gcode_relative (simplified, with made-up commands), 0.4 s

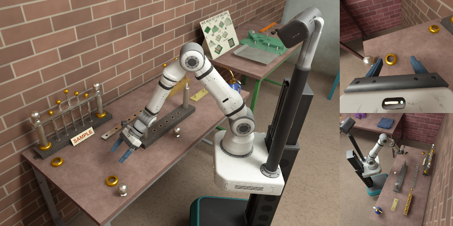R 632 128 912, 58 48 -66, 64 -77 0, 78. Base. Camera 307 1081 1864, 7 -81 -58, -100 -9 1

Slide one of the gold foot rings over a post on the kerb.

G91 G1 X13.7 Y42.2 Z-40.8 A0.3 B-0.1 C4.7 S78.4
